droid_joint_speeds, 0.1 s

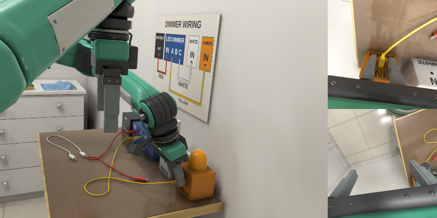R joints 60 63 -41 125 -88 115 -124, 449 -336 288, 0 0 -100, 0 100 0, 110. L joints 77 -8 -98 61 -120 75 -96, 664 -151 50, 34 5 -94, -14 99 0, 26. Torso joints 664. Base. Camera 396 -806 424, 30 92 -25, 95 -29 8

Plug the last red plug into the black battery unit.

[0.00, 0.00, 0.00, 0.01, 0.00, 0.00, 0.00, 0.00, 0.07, 0.04, 0.02, 0.19, 0.02, 0.10, 0.10, 0.77, 0.000, 0.000, 0.000, 0.00]
